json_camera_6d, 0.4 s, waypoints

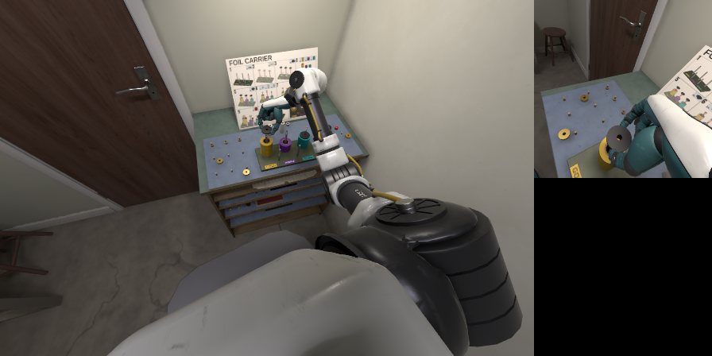R 1 -188 701, -22 74 63, -82 -49 29, 23, tips 15 21 124, 15 72 125, 7 45 62, -10 43 56, -22 42 51. Base. Camera 672, 0 -52 -86
{"arm": {"position": [0.001, -0.188, 0.701], "rotation": [-0.530, 0.455, -0.715, -0.819, -0.493, 0.293], "gripper": 0.023, "thumb": [0.015, 0.021, 0.124], "index": [0.015, 0.072, 0.125], "middle": [0.007, 0.045, 0.062], "ring": [-0.010, 0.043, 0.056], "little": [-0.022, 0.042, 0.051]}, "base": [0.000, 0.000, 0.000]}

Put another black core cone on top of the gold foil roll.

{"arm": {"position": [-0.001, -0.180, 0.712], "rotation": [-0.530, 0.455, -0.716, -0.819, -0.493, 0.293], "gripper": 0.007, "thumb": [0.016, 0.032, 0.122], "index": [0.016, 0.061, 0.123], "middle": [0.007, 0.045, 0.063], "ring": [-0.011, 0.042, 0.056], "little": [-0.021, 0.041, 0.052]}, "base": [0.000, 0.000, 0.000]}
